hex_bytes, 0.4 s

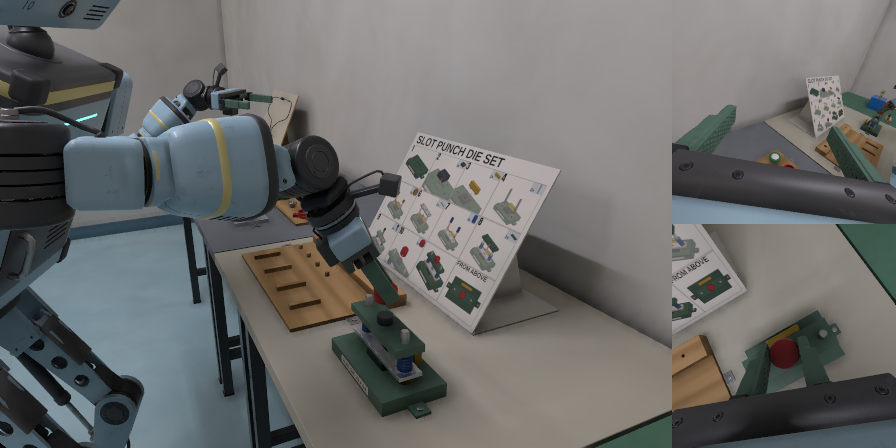R 64 323 632, 52 85 5, 10 0 -100, 33. L -228 150 1467, 91 7 -41, -41 4 -91, 110. Camera 1260, -1 34 94, 100 2 0

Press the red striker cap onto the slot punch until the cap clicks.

7A181989E7FA7FF817FE0800800800800800800000
